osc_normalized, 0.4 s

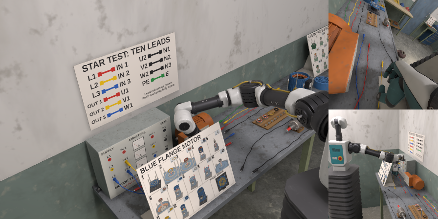R 236 -576 108, 12 -11 -99, -98 13 -14, 11, tips 17 28 106, 17 66 108, 7 43 74, -10 40 66, -21 39 60. Base. Camera 637 429 1004, -21 -83 -52, -95 29 -9

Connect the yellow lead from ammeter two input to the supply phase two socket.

[-0.263, -0.030, -0.142, -0.029, 0.120, -0.436, 0.76, 0.000, 0.000, 0.000, 0.000, 0.000, 0.000, 0.000, 0.000, 0.000, 0.000, 0.000, 0.000, 0.000, 0.000, 0.000, 0.000, 0.000, 0.000]
